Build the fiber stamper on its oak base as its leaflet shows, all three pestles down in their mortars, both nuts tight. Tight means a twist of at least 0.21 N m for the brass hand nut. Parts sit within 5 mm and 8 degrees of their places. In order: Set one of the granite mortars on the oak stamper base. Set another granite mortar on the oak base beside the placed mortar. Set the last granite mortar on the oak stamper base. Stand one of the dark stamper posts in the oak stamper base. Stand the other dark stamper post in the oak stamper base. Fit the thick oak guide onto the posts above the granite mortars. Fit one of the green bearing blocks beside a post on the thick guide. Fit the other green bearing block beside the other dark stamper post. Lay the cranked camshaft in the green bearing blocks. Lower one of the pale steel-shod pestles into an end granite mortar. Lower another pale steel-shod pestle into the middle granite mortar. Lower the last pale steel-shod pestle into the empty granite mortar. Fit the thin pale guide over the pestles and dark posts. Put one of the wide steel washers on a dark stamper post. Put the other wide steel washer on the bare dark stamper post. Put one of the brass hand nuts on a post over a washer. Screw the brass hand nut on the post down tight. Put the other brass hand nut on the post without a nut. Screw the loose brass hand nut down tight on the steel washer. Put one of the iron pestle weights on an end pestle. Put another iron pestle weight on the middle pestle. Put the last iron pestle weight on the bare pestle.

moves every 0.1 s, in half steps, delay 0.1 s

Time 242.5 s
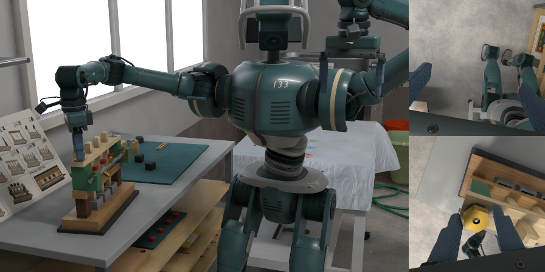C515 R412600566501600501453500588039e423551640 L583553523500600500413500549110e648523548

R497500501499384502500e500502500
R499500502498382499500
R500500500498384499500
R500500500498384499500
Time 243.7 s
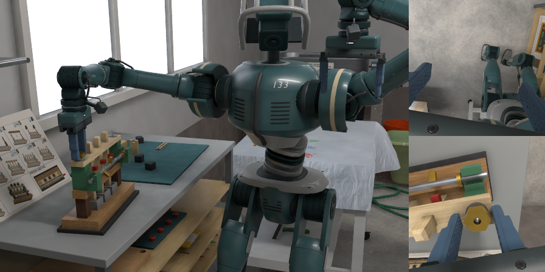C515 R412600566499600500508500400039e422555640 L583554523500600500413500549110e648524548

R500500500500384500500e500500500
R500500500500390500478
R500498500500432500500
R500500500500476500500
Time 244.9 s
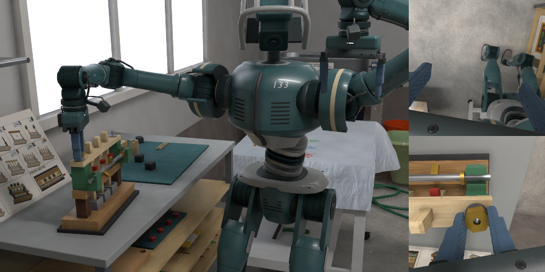C515 R412600565499600499482499402027e422554640 L583554523500600500413500549110e648524548

R501500503503618499500
R501500503503616499500e502490497
R502500501504616497500
R502500501504616497500
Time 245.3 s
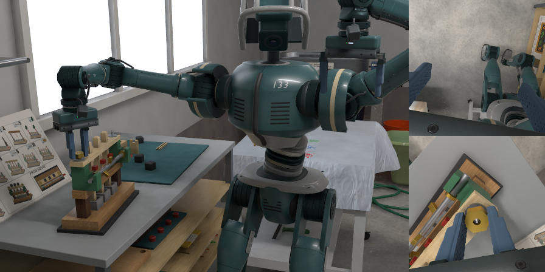C515 R411600565499600500413499450027e422553640 L583554523500600500413500549110e648524548

R503500502504618497500
R503502502504618497500
R502502501502616497500e502492497
R502502501502616497500
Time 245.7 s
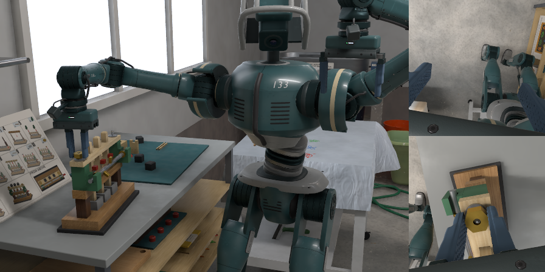C515 R411600566499600500406499535027e422553640 L583554523500600500413500549110e648524548

R502502501502618497500
R503502502501618498500
R502502501501616498500e502492501
R502502501502616497500
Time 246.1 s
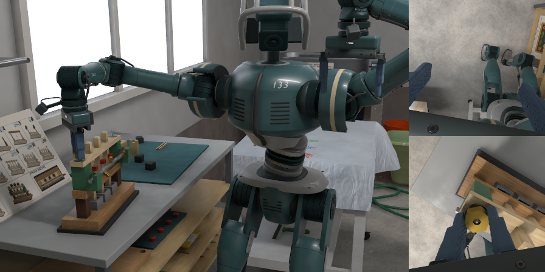C515 R412600566499600500457500590027e422552640 L583554523500600500413500549110e648524548

R502502501502616497500
R502502501501618498500
R502502501501618498500e502492501
R500502500502618497500
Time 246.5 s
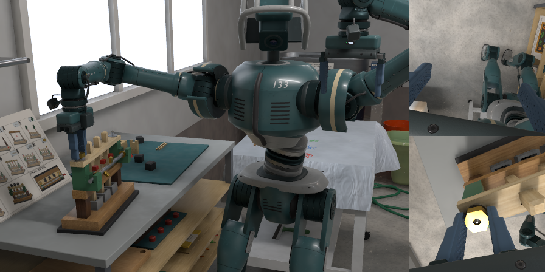C515 R412600566500600499551501586027e423550641 L583554523500600500413500549110e648524548

R500502500502616497500
R502502501502608497500
R502502501502568497500
R502502501502526497500
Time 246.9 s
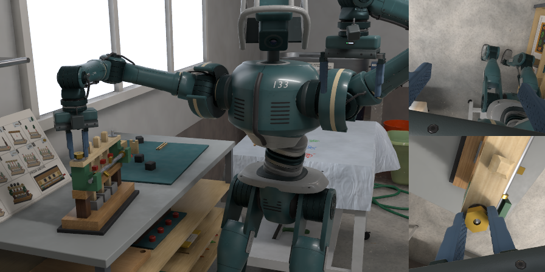C515 R411601566499600499595501531027e423550641 L583554523500600500413500549110e648524548

hold
hold
R502502501502498497515
R502502501502500497512
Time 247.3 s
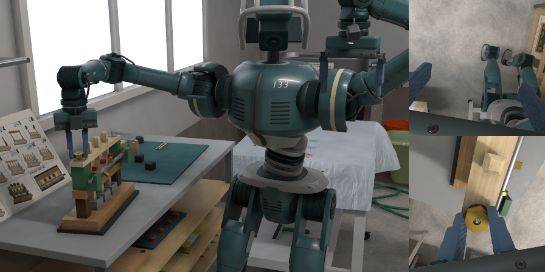C515 R411601566499600499596501529029e423550641 L583554523500600500413500549110e648524548

R501500498501500498500
hold
R500498500500492500500
R500500500500452500500e502496501
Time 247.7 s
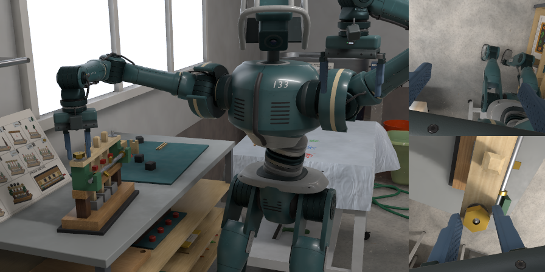C515 R412601565500600499595500530039e423550641 L583554523500600500413500549110e648524548

R500500500500408500500
R500500500500388500500
R499500502500384500500
R500500500498382499500
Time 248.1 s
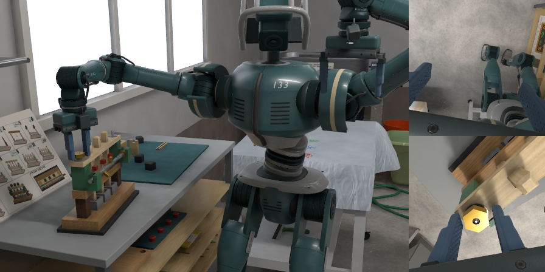C515 R412601566501600500557500582039e423550640 L583554523500600500413500549110e648524548

R500500500498382499500e500500500
R500500500500384500500
R500500500500384500500
R500500500500384500500
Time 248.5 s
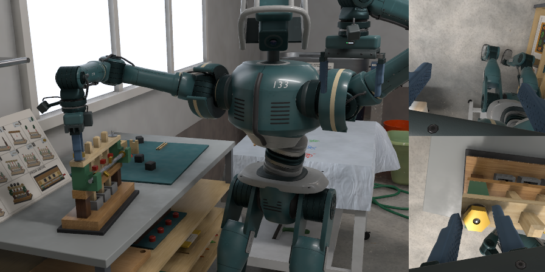C515 R412601566501600501473500596039e423551640 L583553523500600500413500549110e648524548

R499500502498384499500
R500500500498384499500e500500500
R500500500500384500500
R500500500500384500500
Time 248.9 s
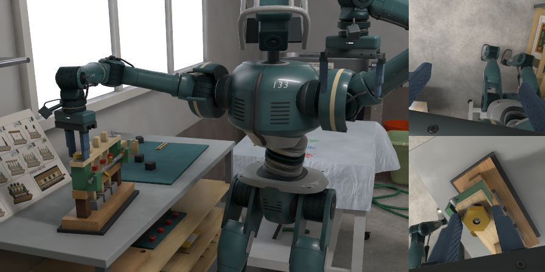C515 R412601566501600501409500541039e422552640 L583554523500600500413500549110e648524548

R500500500498382499500
R500500500498382499500
R500500500500382500500e500500500
R500500500500384500500
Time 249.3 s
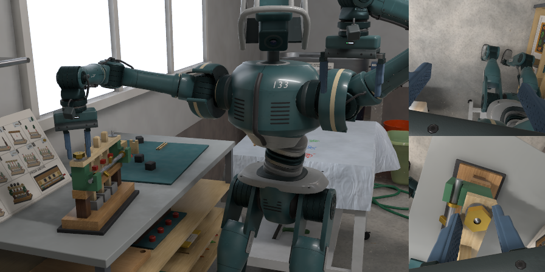C515 R412601566499600501415500447039e422554640 L583553523500600500413500549110e648524548

R500500500498384499500
R499502502498384499500
R500500500500384500500e500500500
R499498497500384500500
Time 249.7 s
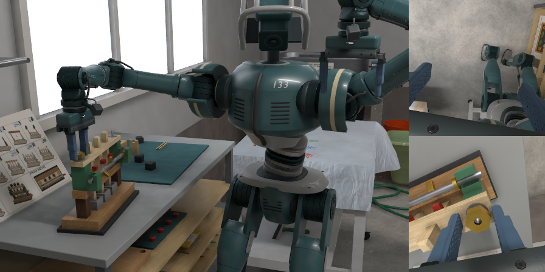C515 R412601566499600500486500401039e422555640 L582554523500600500413500549110e648524548

R499498497500382500500
R500502500500382500500
R500502500500392500478
R500500500500432500500e501498503
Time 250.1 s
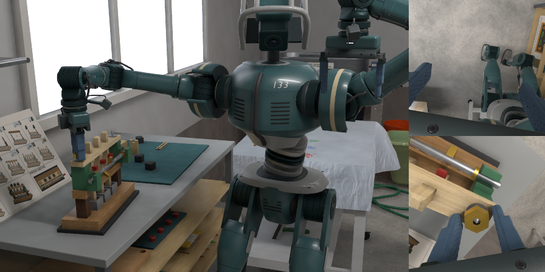C515 R412601566499600500558500419039e422556640 L583554523500600500413500549110e648524548

hold
hold
R500498500500508500500
R500498500500548500500
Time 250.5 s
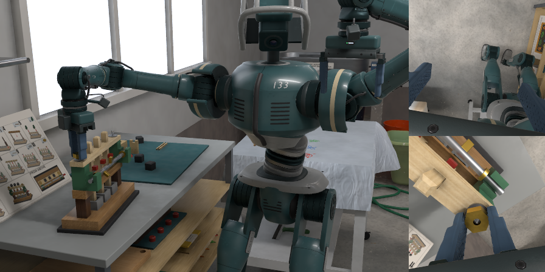C515 R412601566499600500572501430027e422555640 L583554523500600500413500549110e648524548

R500500500500592500500
R500500500500612500500
R500500500500616500500e501492498
R502500501501618498500
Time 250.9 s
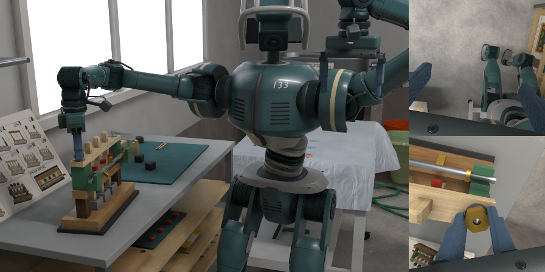C515 R411601566499600500515500401027e422555640 L583553523500600500413500549110e648524548

R502500501503616499500
R502500501503616499500
R501500503501616498500e502490497
R501500503501616498500
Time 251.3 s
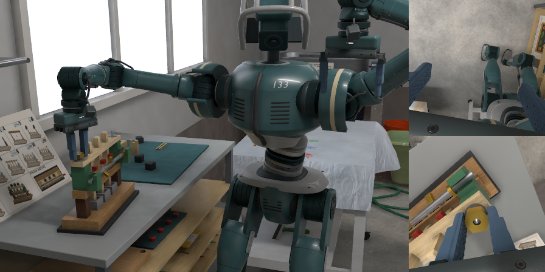C515 R411601565499600500426499433027e422554640 L583554523500600500413500549110e648524548

R502500501504618497500
R502500501504618497500
R503500502502616497500
R503500502501616498500e502492501
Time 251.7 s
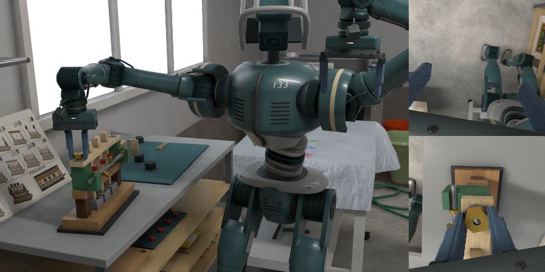C515 R411601566499600501401499514027e422553640 L583554523500600500413500549110e648524548

R502500501501616498500
R502500501501618498500
R502500501502618497500
R502500501502616497500e502494501
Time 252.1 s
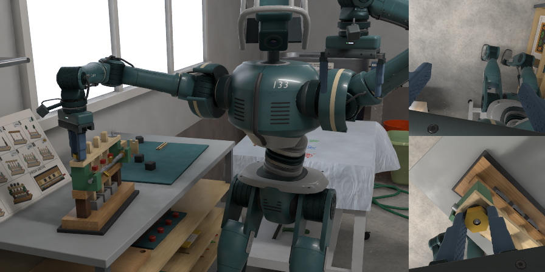C515 R411601566499600500438499578027e422552640 L583554523500600500413500549110e648524548

R503500499501616498500
R503500499501618498500
R502500501501618498500
R502500501501616498500e503488499
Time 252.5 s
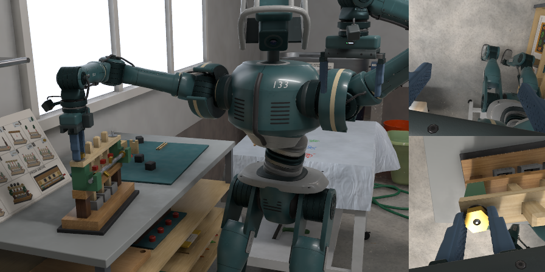C515 R411601566500600499531501595027e423551641 L583554523500600500413500549110e648524548

R502500501501616498500
R502500501502618497500
R502500501502608497500
R502500501502568497500
